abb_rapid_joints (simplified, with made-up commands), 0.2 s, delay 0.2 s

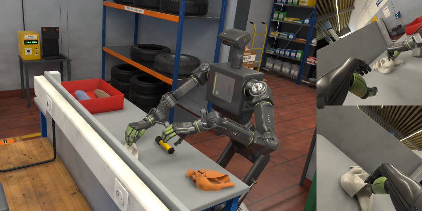R joints 50 10 -56 72 -7 -44 56, 691 1 916, 54 12 -83, 81 17 56, 0, tips 15 40 126, 21 52 126, 4 50 126, -13 47 122, -28 49 109. L joints 41 45 -29 99 64 -51 5, 590 197 1004, 30 -34 -89, -82 38 -42, 50, tips 15 -14 125, 21 -79 125, 4 -80 125, -12 -80 121, -28 -82 110. Torso joints 430. Base. Camera 1379 1242 1670, -52 -78 -36, -84 53 8
T_ROB_R: MoveAbsJ [50.5,10.1,-55.9,72.3,-6.8,-43.5,55.7], v10, fine, tool0;
T_ROB_R: g_MoveTo 0.0;
T_ROB_R: Set_thumb [14.8,39.7,125.8];
T_ROB_R: Set_index [21.5,51.7,126.0];
T_ROB_R: Set_middle [3.8,50.3,126.3];
T_ROB_R: Set_ring [-12.8,46.5,121.8];
T_ROB_R: Set_little [-28.0,48.8,109.4];
T_ROB_L: MoveAbsJ [41.2,44.8,-28.9,99.4,64.3,-51.2,4.9], v10, fine, tool0;
T_ROB_L: g_MoveTo 49.9;
T_ROB_L: Set_thumb [15.0,-14.5,124.6];
T_ROB_L: Set_index [21.3,-78.9,125.4];
T_ROB_L: Set_middle [4.2,-79.7,125.3];
T_ROB_L: Set_ring [-12.2,-80.1,121.5];
T_ROB_L: Set_little [-27.7,-82.2,109.7];
Set_torso [429.7];
Set_base [0.0,0.0,0.0];

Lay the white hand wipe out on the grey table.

T_ROB_R: MoveAbsJ [54.0,12.2,-55.6,76.9,2.5,-50.5,50.0], v100, fine, tool0;
T_ROB_R: Set_thumb [18.6,75.3,110.1];
T_ROB_R: Set_index [19.1,31.8,117.1];
T_ROB_R: Set_middle [4.5,39.3,121.2];
T_ROB_R: Set_ring [-12.8,47.1,121.7];
T_ROB_R: Set_little [-27.9,48.7,109.4];
T_ROB_L: g_MoveTo 49.6;
T_ROB_L: Set_thumb [15.0,-14.1,124.6];
T_ROB_L: Set_index [21.4,-79.6,125.3];
T_ROB_L: Set_middle [4.2,-79.6,125.3];
T_ROB_L: Set_ring [-12.2,-80.3,121.4];
T_ROB_L: Set_little [-27.9,-82.7,109.6];
Set_base [0.0,0.1,0.0];
